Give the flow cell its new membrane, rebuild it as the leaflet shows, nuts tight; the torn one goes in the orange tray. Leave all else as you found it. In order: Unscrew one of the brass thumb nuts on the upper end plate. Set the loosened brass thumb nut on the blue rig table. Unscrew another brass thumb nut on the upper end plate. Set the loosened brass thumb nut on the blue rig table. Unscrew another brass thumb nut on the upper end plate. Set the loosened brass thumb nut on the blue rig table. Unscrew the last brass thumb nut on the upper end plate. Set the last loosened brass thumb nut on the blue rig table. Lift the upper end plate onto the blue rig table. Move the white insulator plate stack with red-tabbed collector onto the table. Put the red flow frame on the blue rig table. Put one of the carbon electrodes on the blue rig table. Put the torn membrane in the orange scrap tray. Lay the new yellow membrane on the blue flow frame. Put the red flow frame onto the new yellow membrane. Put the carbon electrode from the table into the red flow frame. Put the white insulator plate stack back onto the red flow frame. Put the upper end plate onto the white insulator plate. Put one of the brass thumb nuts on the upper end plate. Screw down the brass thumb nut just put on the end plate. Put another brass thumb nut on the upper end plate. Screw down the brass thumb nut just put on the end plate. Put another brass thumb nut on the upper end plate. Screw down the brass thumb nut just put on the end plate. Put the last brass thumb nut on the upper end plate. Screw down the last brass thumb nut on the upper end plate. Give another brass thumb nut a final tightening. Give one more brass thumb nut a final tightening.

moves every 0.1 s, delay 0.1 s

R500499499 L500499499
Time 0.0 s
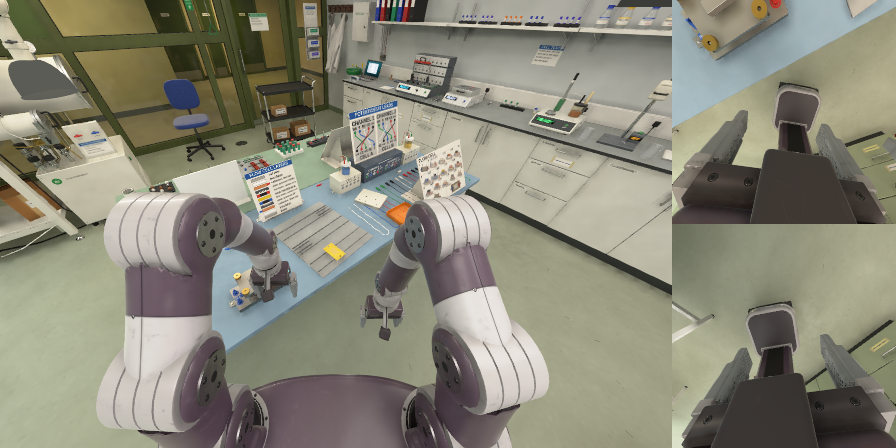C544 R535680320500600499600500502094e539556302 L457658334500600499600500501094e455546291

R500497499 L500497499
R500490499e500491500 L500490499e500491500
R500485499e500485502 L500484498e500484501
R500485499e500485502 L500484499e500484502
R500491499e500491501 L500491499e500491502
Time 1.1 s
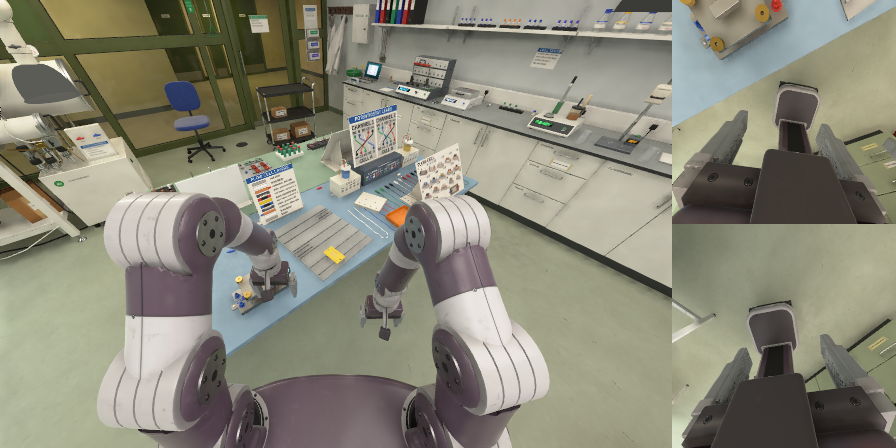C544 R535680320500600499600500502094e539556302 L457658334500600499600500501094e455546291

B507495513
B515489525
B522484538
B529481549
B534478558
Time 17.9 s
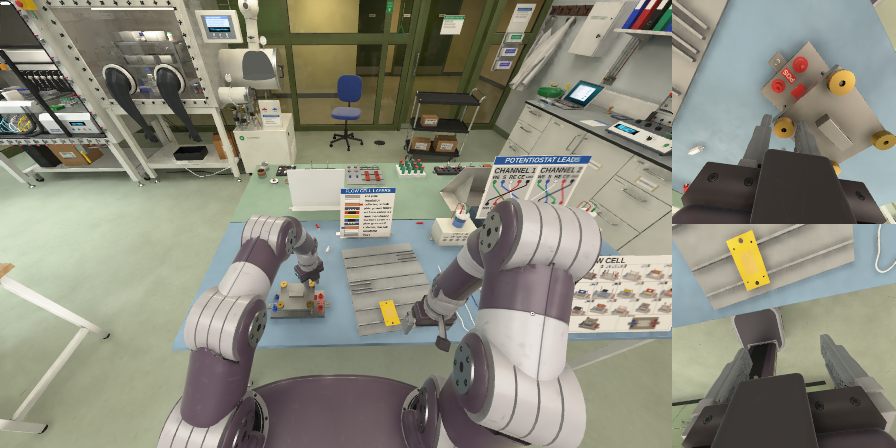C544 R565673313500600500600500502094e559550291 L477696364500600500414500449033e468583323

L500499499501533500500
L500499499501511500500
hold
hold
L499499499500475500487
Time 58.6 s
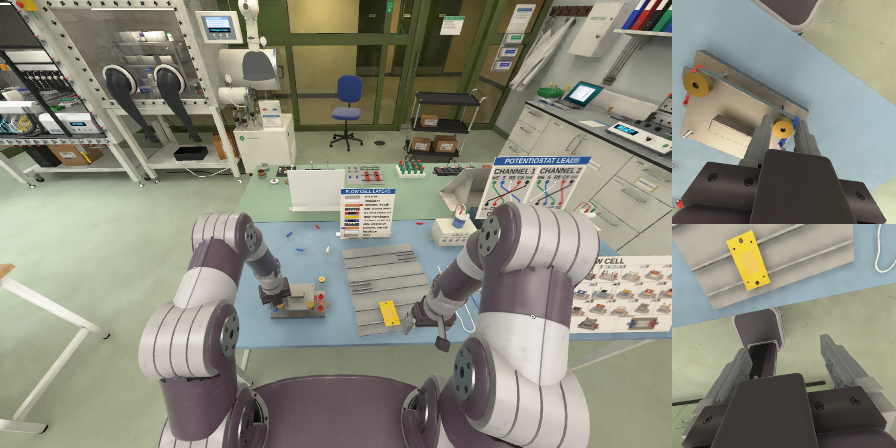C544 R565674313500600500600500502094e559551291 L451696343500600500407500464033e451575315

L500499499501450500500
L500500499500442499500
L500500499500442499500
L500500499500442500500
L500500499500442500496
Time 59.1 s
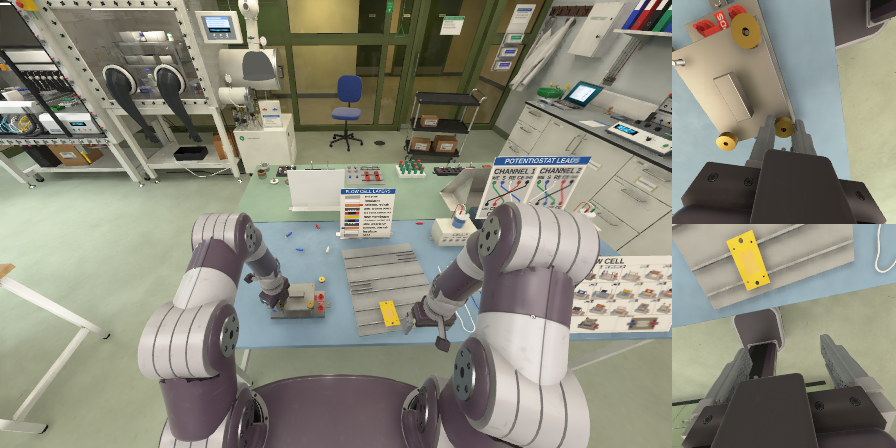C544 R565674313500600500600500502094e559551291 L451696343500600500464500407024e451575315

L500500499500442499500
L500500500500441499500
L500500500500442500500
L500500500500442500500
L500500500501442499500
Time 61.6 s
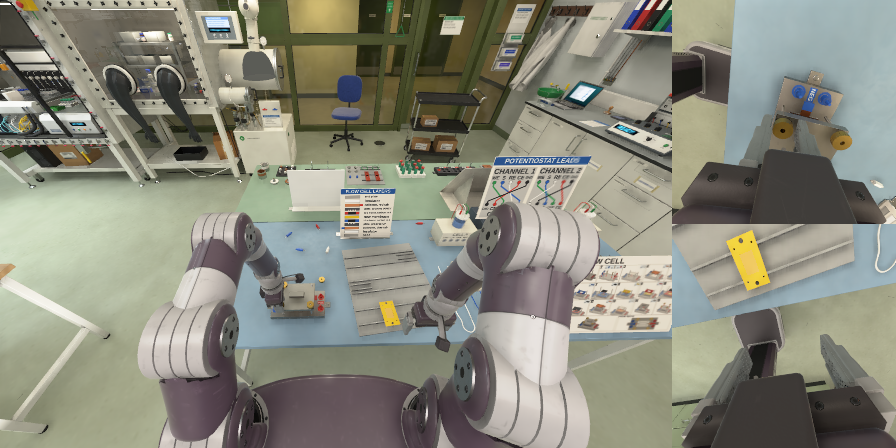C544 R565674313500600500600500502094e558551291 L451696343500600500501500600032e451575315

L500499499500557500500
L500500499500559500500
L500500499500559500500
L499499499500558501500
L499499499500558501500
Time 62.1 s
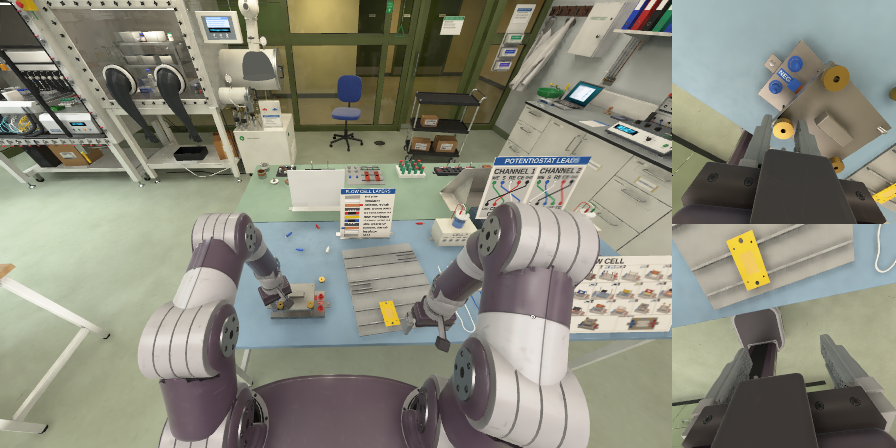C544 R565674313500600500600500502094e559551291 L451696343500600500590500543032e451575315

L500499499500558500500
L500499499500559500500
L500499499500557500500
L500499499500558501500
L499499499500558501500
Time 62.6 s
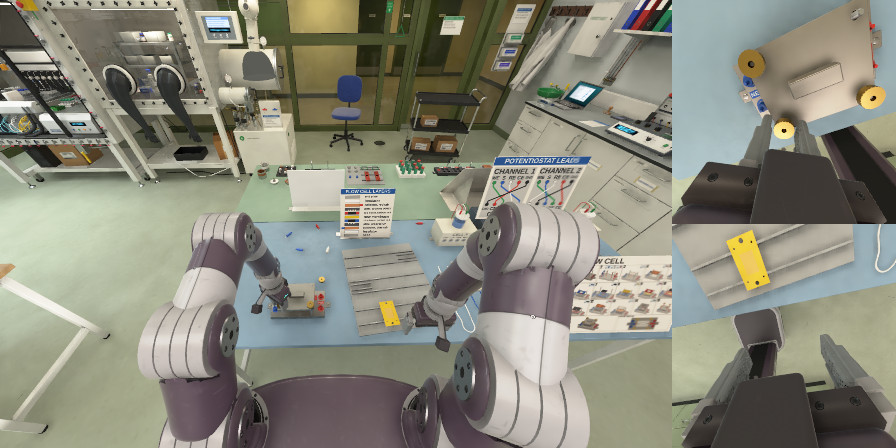C544 R565674313500600500600500502094e559551291 L451696343500600500578500437032e451575315

L500500499500558500500
L500500499500558500500
L500499499500558500500
L500499499500559500500
L499499499501558500500
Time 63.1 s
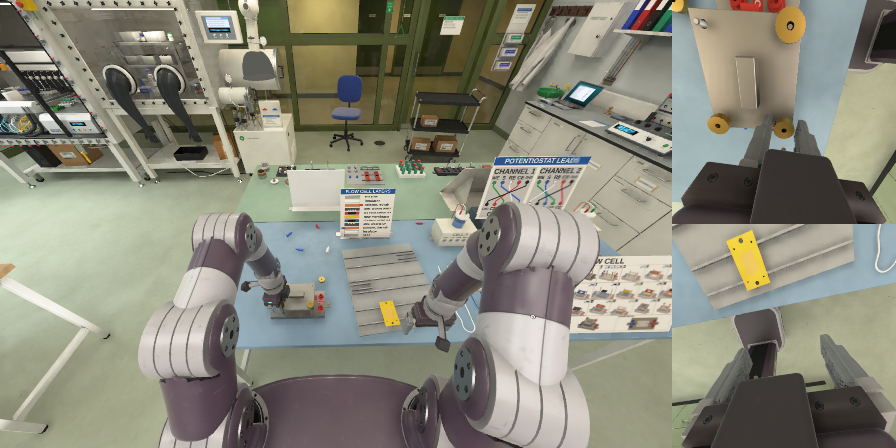C544 R565674313500600500600500502094e559551291 L451696343500600499477499403032e451575315

L499499499501558500500
L500499499500554501500
L500499499500533501500
L500499499500511500500
hold
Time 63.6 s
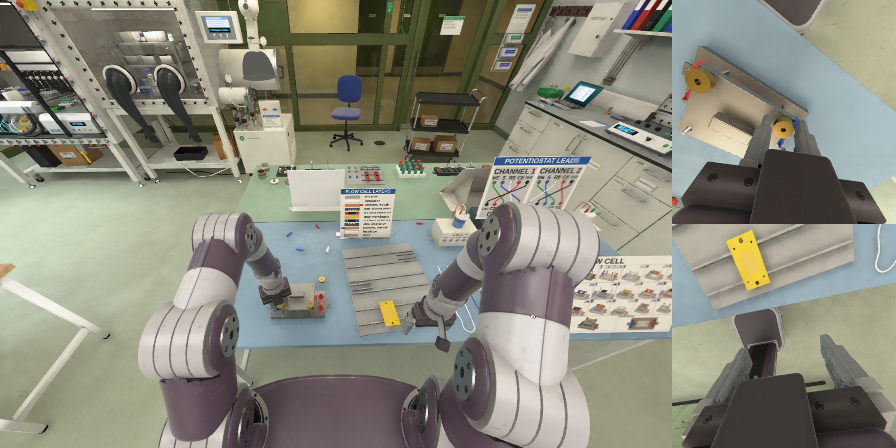C544 R565674313500600500600500502094e559551291 L451696343499600500407499462032e451574315

hold
L500500499501475500488
L500500499501450499500
L500499499500442499500
L500499499500442500500
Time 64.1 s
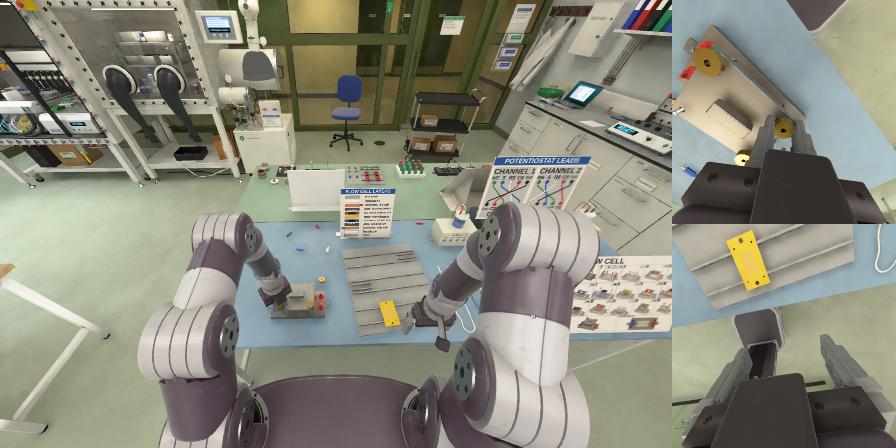C544 R565674313500600500600500502094e558551291 L451696343500600500427500432025e451574315

L500499499500442500500
L500499500500441499495
L500499500500442499500
L500499500500442500500
L500499500500442500500
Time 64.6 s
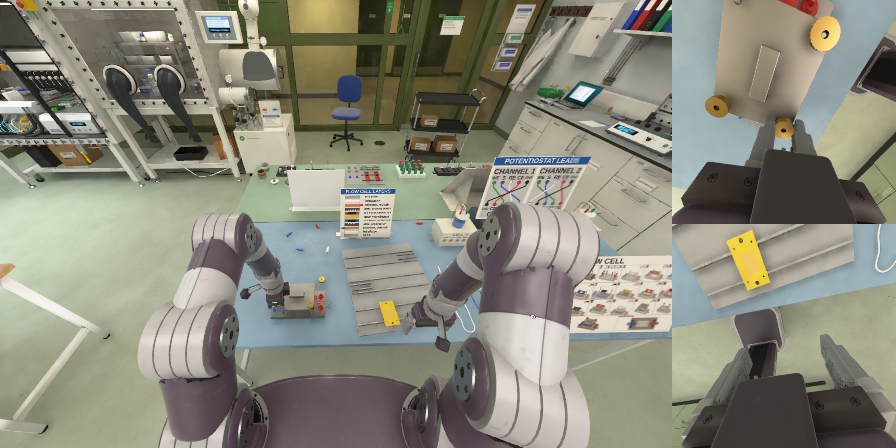C544 R565674313500600500600500502094e559551291 L451696343500600500529500404025e451575315

L500499500501441499500
L500499500501442499500
L499499500500441499500
L499499500500442500500
L499499500500442500500
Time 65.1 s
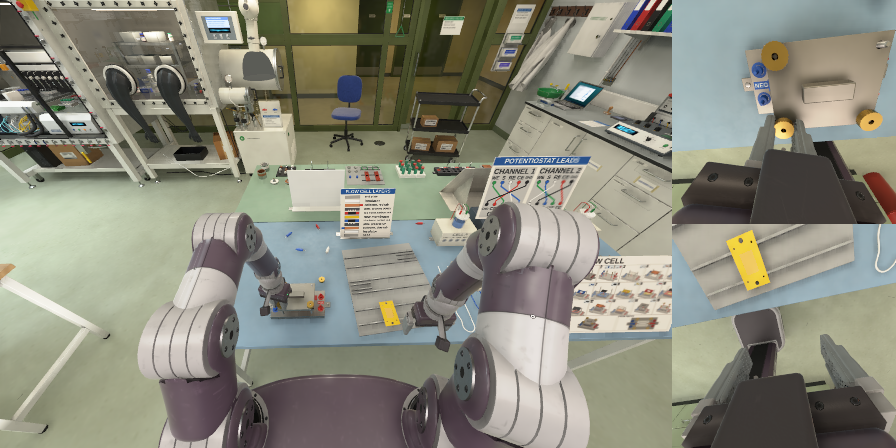C544 R565674313500600500600500502094e558551291 L451696343500600499599500485025e451575315

L499499500501441499500
L499499500501441500500
L499499500501441500500
L499499500501441500500
L499499500501443500500
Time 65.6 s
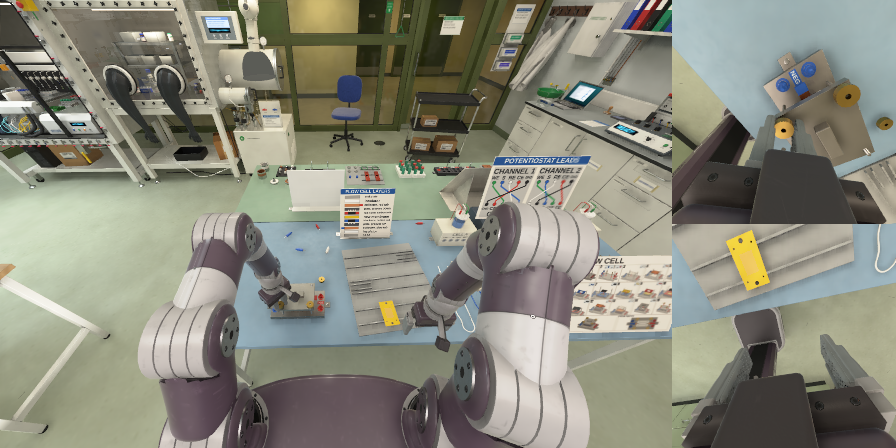C544 R565674313500600500600500502094e558551291 L451696343500600499556501583025e451575315

L499499500501442499500
L499499500501442499500
L499499500501442500500
L499499500500442500500
L499499500500450500510
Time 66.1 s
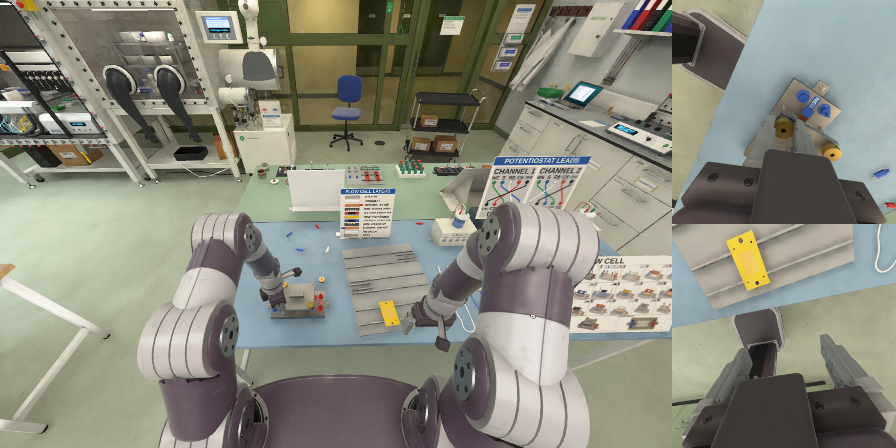C544 R565674313500600500600500502094e558551291 L451696343500600500450500587025e451575315

L499499499501492500508
L500499498500536500500
L500499498500555501500
L500499499500558501500
L500500499500558500500
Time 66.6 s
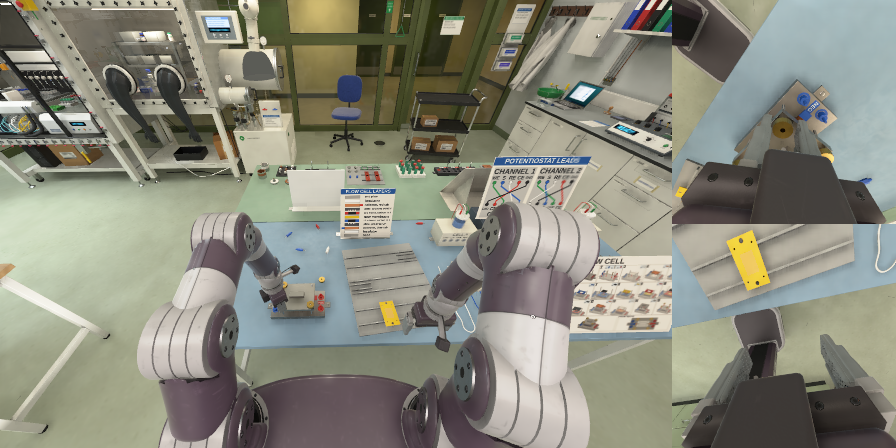C544 R565674313500600500600500502094e559551291 L451696343500600500457500590033e451574315

L500500499500558500500
L499499499500558500500
L500499499500558500500
L500499499500558500500
L500499499500558501500
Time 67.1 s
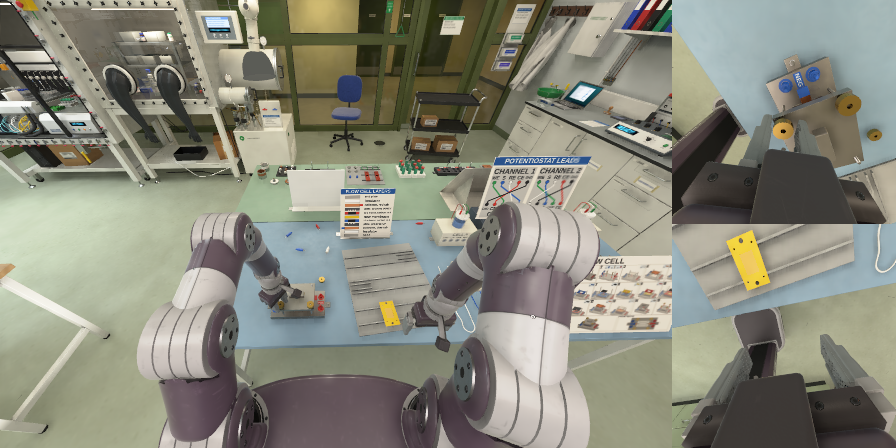C544 R565674313500600500600500502094e559551291 L451696343500600500562500578033e451574315

L500499499500558501500
L500499499500558500500
L499500499500559500500
L499500499500558501500
L500499499500558501500
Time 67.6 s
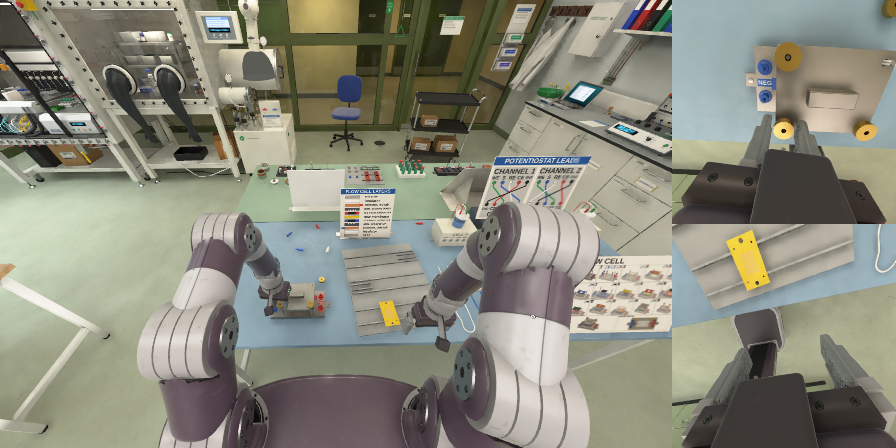C544 R565674313500600500600500502094e558551291 L451696343500600500597500477033e451574315

L500499499500559500500
L500499499500558500500
L500499499500558501500
L500499499500559501500
L500499499500558500500
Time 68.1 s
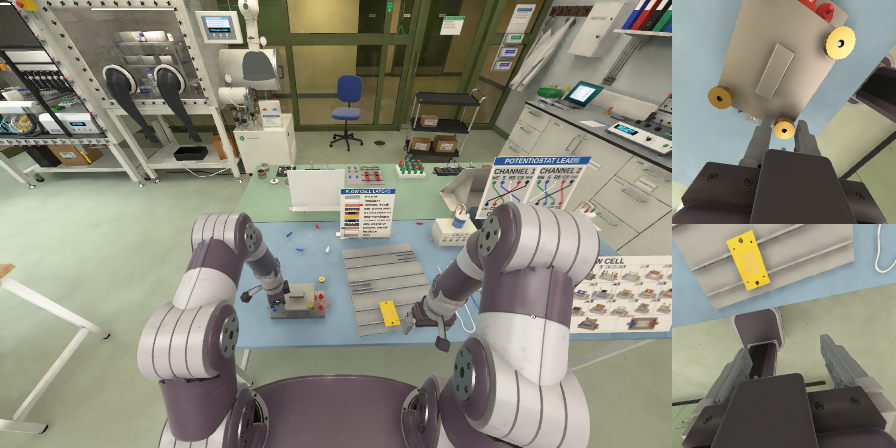C544 R565674313500600500600500502094e559551291 L451696343500600500522500402033e451574315

L500499499500558500500
L499500499500557500500
L499500499500559500500
L500499499501555500500
L500499499501533500500
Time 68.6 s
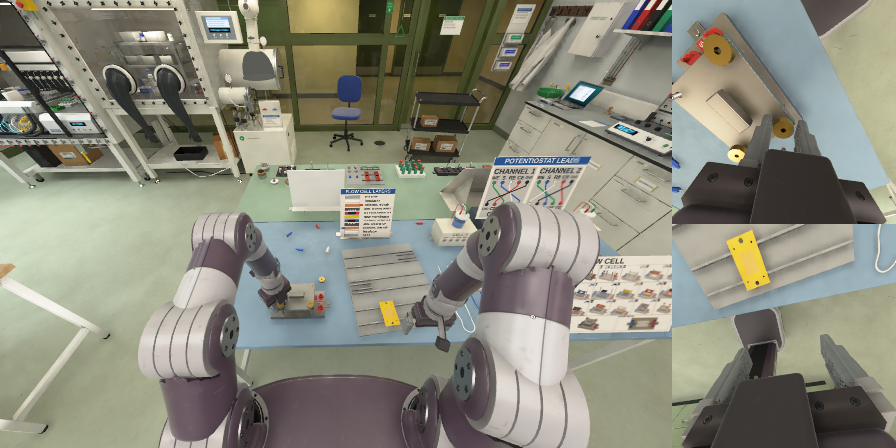C544 R565674313500600500600500502094e559551291 L451696343500600499422500438033e451575315

L500499499500511500500
hold
hold
L500499499500475500487
L500499499500451500500
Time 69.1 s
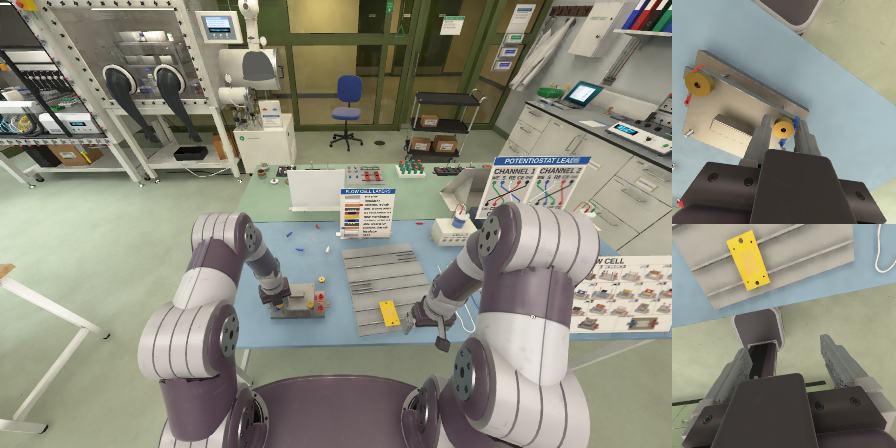C544 R565674313500600500600500502094e559551291 L451696343500600500407500464033e451574315

L500499499501444500500
L500499499501442500500
L500499499500443499494
L500499499500443499500
L500498499500443499500
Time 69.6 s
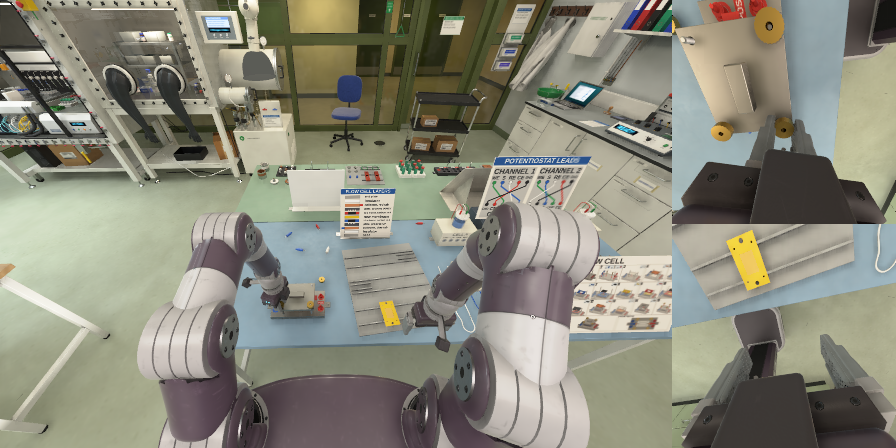C544 R565674313500600500600500502094e559551291 L451696343500600500483500401024e451574315

L500498500500443500500
L500498500500443500500
L500498500501443499500
L500498500501442499500
L500498500500442500500
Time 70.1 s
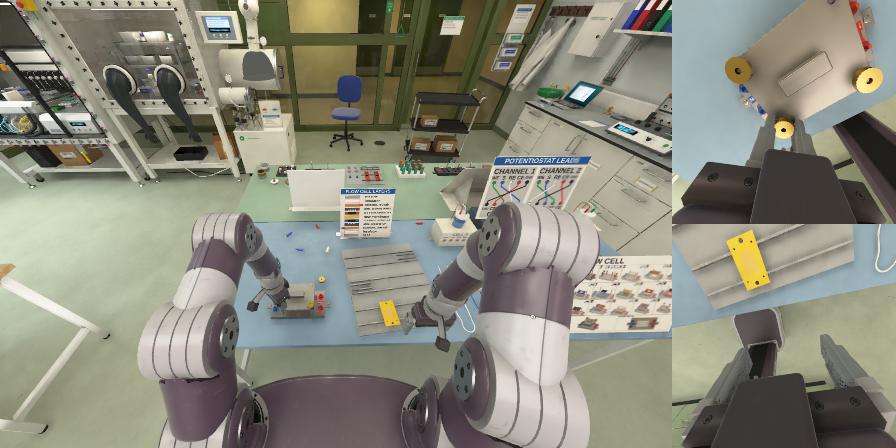C544 R565674313500600500600500502094e558551291 L451696343500600500580500440024e451574315

L500498500500443500500
L500498500501443499500
L499498500501443499500
L499498500501443500500
L499498500501443500500
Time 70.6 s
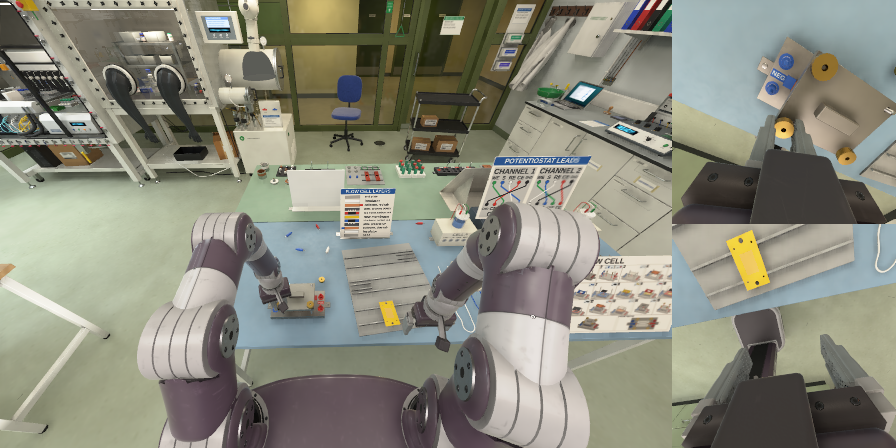C544 R565674313500600500600500502094e558551291 L451696343500600499590500545024e451574315

L499497500501443499500
L499497500501443500500
L499497500501443500500
L499497500501443500500
L499497500500443500500
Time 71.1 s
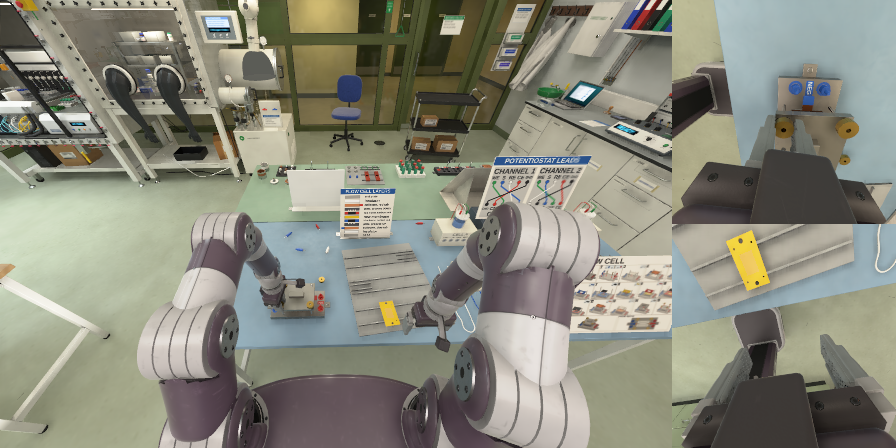C544 R565674313500600500600500502094e558551290 L451696343500600500501500600024e451574315

L499497500501443500500
L499497499501443500500
L499498499500443500500
L499499499500447500500
L500500499500467500500
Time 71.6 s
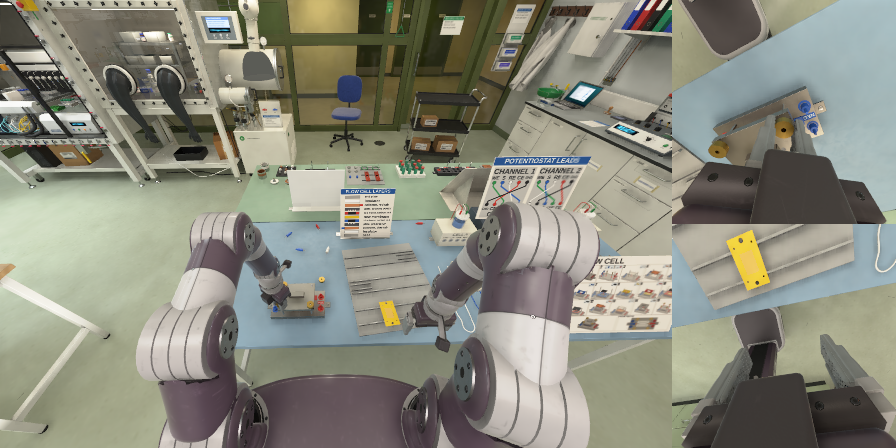C544 R565674313500600500600500502094e558551291 L451695343500600500411500546024e451574315

L500500499500489500500
hold
hold
L500492499500515500500
L499485499500530500500
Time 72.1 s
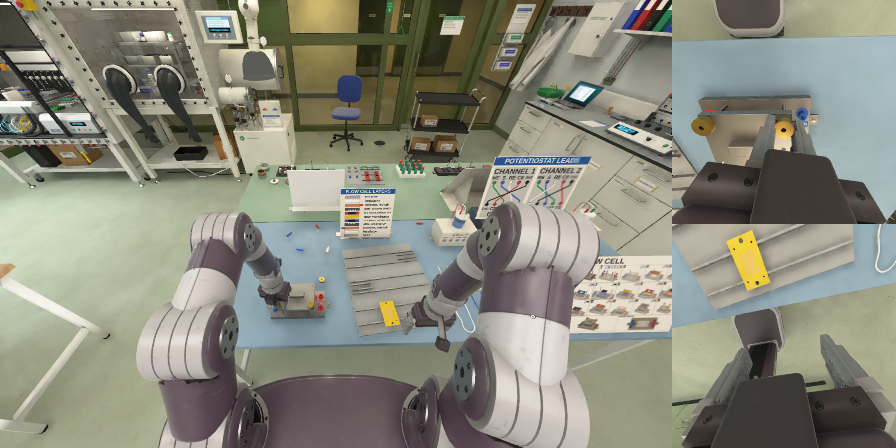C544 R565674313500600500600500502094e559551291 L451695343500600500402500519024e451574315

L494482501500532500500
L489483503500530500500
L485489506500537500500
L483497506500545500500
L481502507500548501500
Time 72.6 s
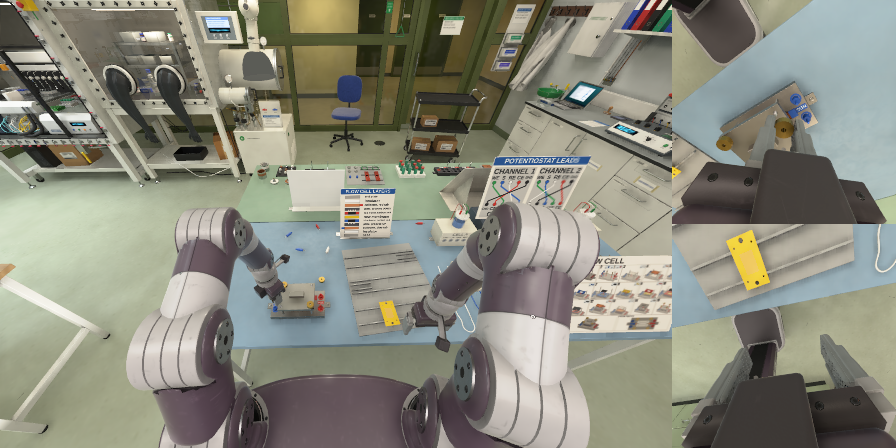C544 R565674313500600500600500502094e558551291 L447688345500600500431500572024e449569312

L479504508500550501500
L480506508500549500500
L481509508501549500500
L481512507501550501500
L481513507500550501500
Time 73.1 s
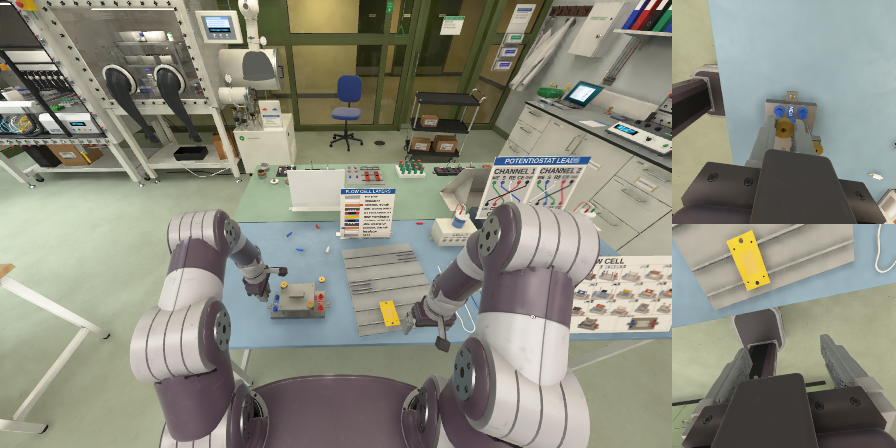C544 R565674313500600500600500502094e559551291 L436691350501600500517500598024e442573315

L481515507500550501500
L480517507501549501500
L481518507501549501500
L482519507500547501500
L485522506500538500500
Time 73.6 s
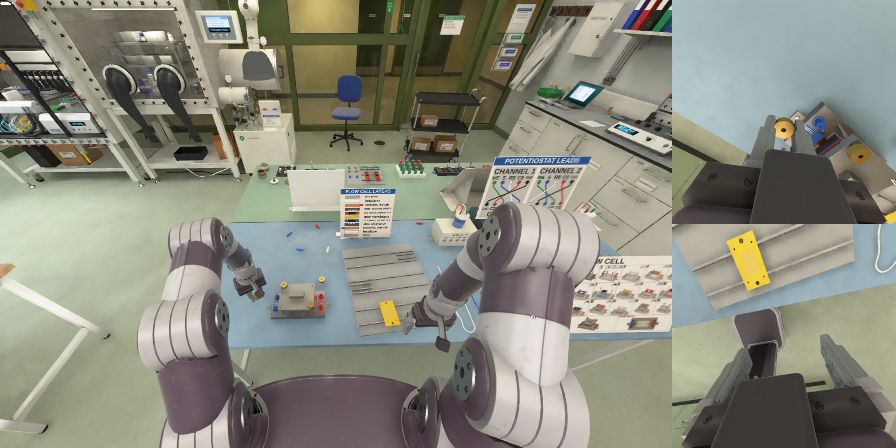C544 R565674313500600500600500502094e559551291 L425701354500600500590500543024e435583319

L490524504500526500500
L495523501501514501500
L499520500
L500515499
L501511498
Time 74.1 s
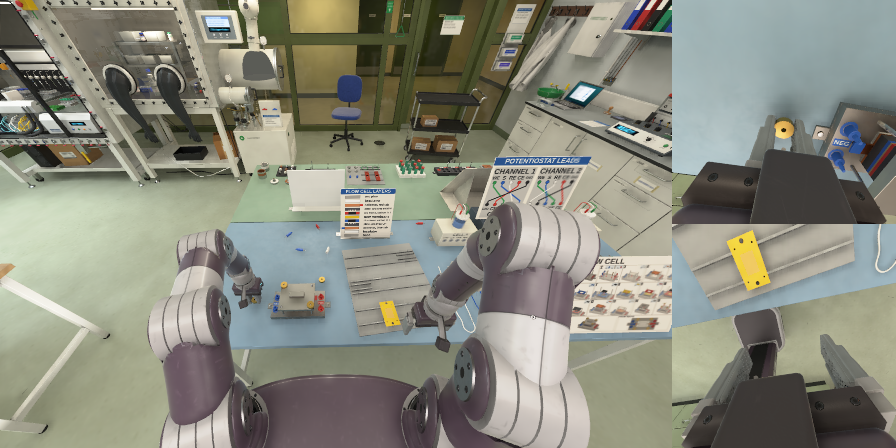C544 R565674313500600500600500502094e559551290 L421714356500600499600500501024e431595323

L501506499
hold
hold
L500499500500500500513
hold
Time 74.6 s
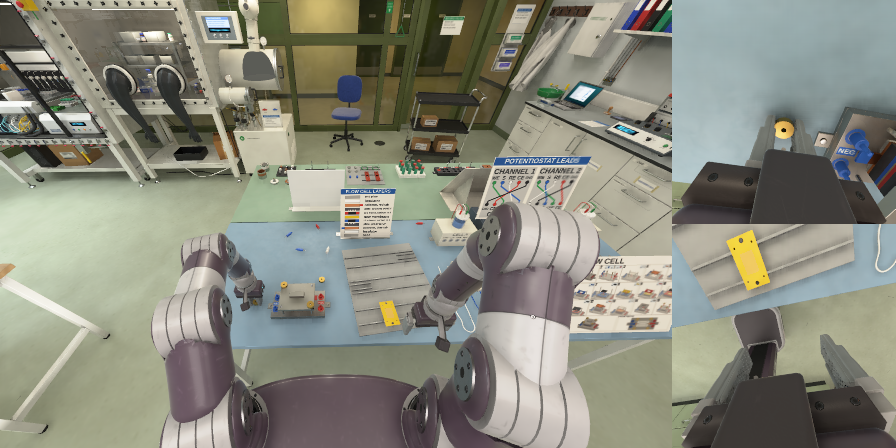C544 R565674313500600500600500502094e559551291 L421717356500600500600500502024e431598324

L500498499
hold
hold
hold
hold
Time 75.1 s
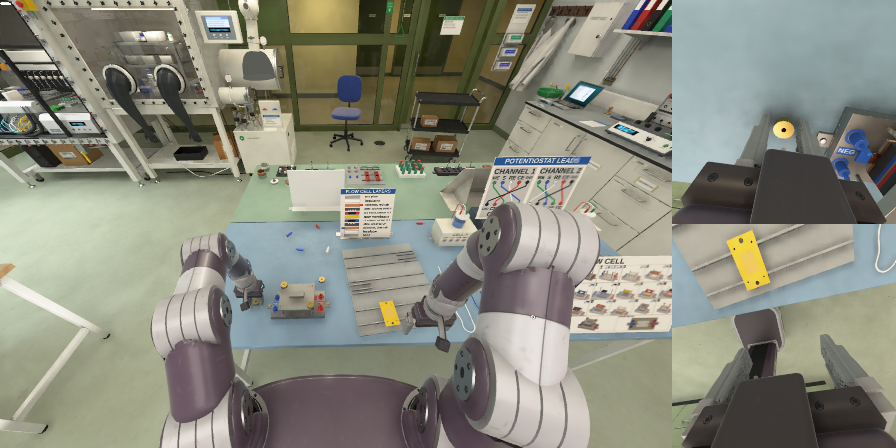C544 R565674313500600500600500502094e559551291 L421717356500600500600500502037e431598324

L500487499
L501474499500502500500
L506469500500511500500
L511468502500523500500
L516469504500537500500
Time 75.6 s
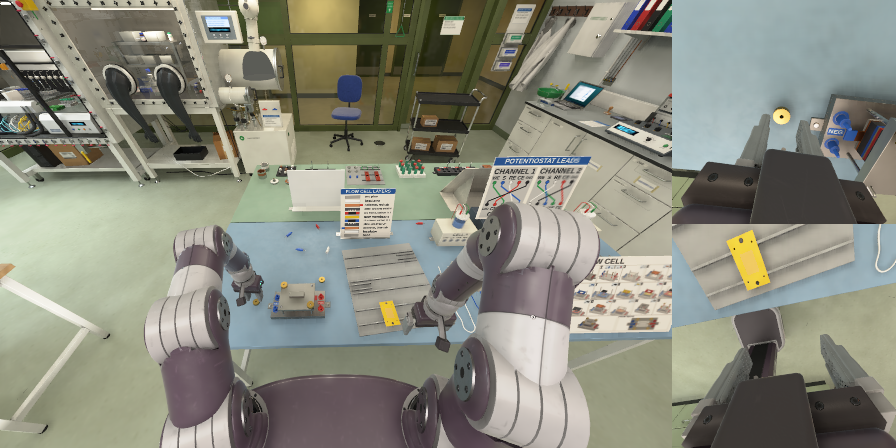C544 R565674313500600500600500502094e559551291 L422706356500600500599500489037e432590322

L521473504499547500500
L523476505499551500500
L523478505499552500500
L523482505499552500500
L522486505500552500500
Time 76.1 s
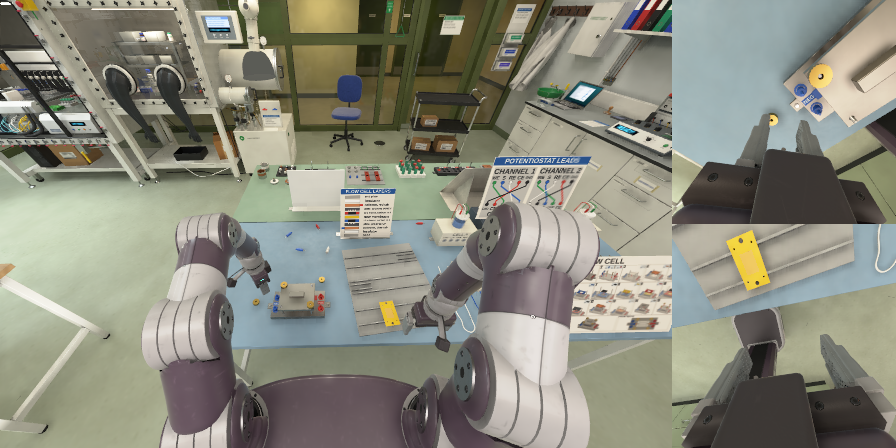C544 R565674313500600500600500502094e559551291 L434692359499600500552500415037e440579319

L522491505500552500500
L522494505500552500500
L522496505500552500500
L521499505500550500500
L517506504500542499500
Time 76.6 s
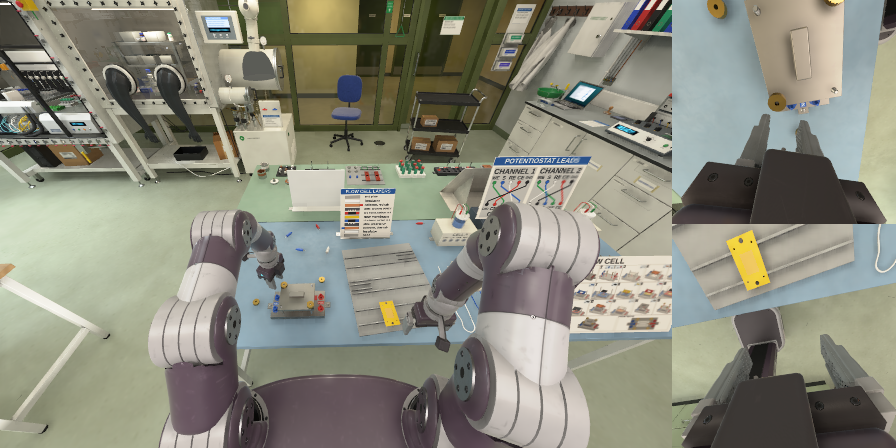C544 R565674313500600500600500502094e559551291 L446689363499600500457500410037e448576319

L513513502500533499500
L508515501500529500500
L502512500500527500500
L500510499500523500500
L499508499501519500500
